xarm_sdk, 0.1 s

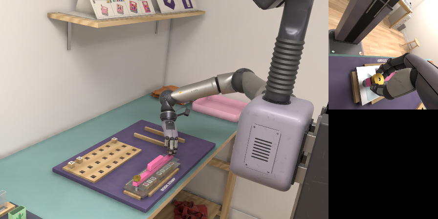R 427 -241 82, 0 -1 -100, -62 78 -1, 17, tips 13 23 104, 20 54 105, 5 52 105, -8 36 47. Base. Camera -90 898 726, 41 -84 -36, -87 -48 11
arm.set_servo_cartesian([427.2, -240.8, 82.3, -179.7, -0.1, -141.7])
arm.set_gripper_position(184)
arm.move_thumb(12.8, 23.1, 104.2)
arm.move_index(20.0, 53.8, 105.1)
arm.move_middle(5.0, 52.5, 105.0)
arm.move_ring(-8.2, 36.0, 46.8)
base.move(0.0, 0.0, 0.0)

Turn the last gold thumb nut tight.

arm.set_servo_cartesian([426.6, -240.6, 82.5, -180.2, 0.0, -176.7])
arm.set_gripper_position(28)
arm.move_thumb(13.8, 31.1, 102.2)
arm.move_index(19.3, 50.1, 104.1)
arm.move_middle(5.0, 48.5, 103.0)
arm.move_ring(-8.2, 36.0, 46.7)
base.move(-0.2, -0.1, 0.0)
